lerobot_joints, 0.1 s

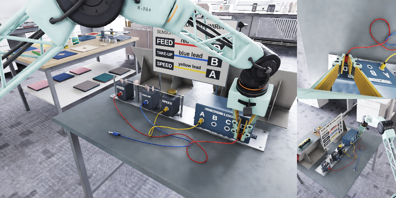R joints 41 52 66 13 51 -49, 855 -638 78, 26 0 -96, -2 100 0, 13. Torso joints 53. Camera 149 -687 582, 71 51 -48, 57 -82 -2
{"j1.pos": 40.9, "j2.pos": 51.8, "j3.pos": 66.5, "j4.pos": 13.0, "j5.pos": 50.8, "j6.pos": -49.4, "grip.pos": 7, "t1.pos": 52.5}

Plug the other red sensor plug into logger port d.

{"j1.pos": 40.7, "j2.pos": 52.3, "j3.pos": 65.7, "j4.pos": 13.5, "j5.pos": 50.5, "j6.pos": -49.5, "grip.pos": 0, "t1.pos": 52.5}
